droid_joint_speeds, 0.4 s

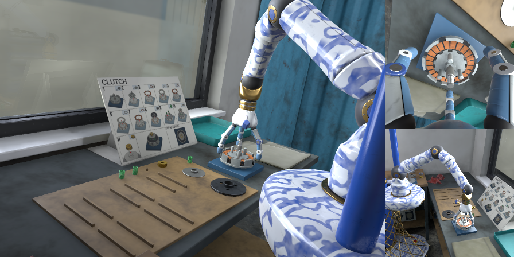R joints -15 53 -26 86 29 47 -56, 593 -25 76, 1 0 -100, 84 55 1, 138, tips 0 -76 147, 68 39 147, -67 39 147. Torso joints 528. Base. Camera -345 534 426, 90 -36 -27, -33 -93 13

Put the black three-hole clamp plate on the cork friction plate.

[-0.10, -0.17, -0.12, 0.06, -0.01, 0.14, 0.01, 0.25, 0.000, 0.014, 0.000, -0.033, -0.017, 0.000, 0.030, -0.017, 0.000, 0.000, 0.000, 0.000, 0.000]
